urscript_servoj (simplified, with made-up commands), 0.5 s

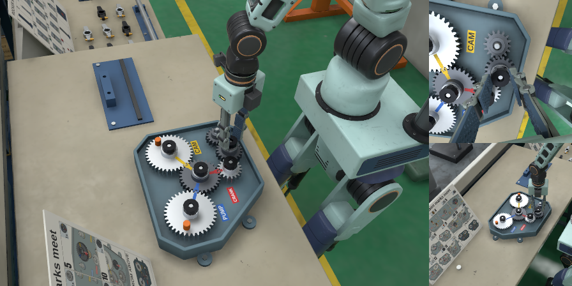R joints -12 9 -20 145 6 26 -127, 299 -32 101, 0 0 -100, -91 -41 1, 34. Torso joints 405. Base. Camera 605 551 828, -27 -60 -75, -94 34 7
servoj([-0.2141, 0.1573, -0.3422, 2.5382, 0.1097, 0.4615, -2.2212])
rq_move(193)
set_torso([0.405])
set_base([0.000, 0.000, 0.0000])

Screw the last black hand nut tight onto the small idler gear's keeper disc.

rq_move(221)
